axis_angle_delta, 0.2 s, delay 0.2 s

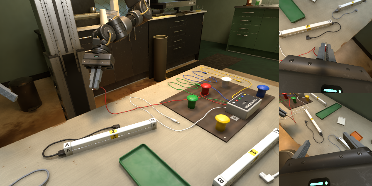R 424 -355 186, 71 47 -52, 68 -66 33, 110. L 422 -77 130, 44 -56 -70, -78 -62 0, 7. Base. Camera 956 -296 407, -67 54 -50, 65 76 -4

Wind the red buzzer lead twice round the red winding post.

right position: 0.0 0.0 0.0
left position: 2.1 10.5 1.6; rotation: 0.18 0.19 0.96 7.5; gripper: 0.0
base: 0.0 0.0 0.0
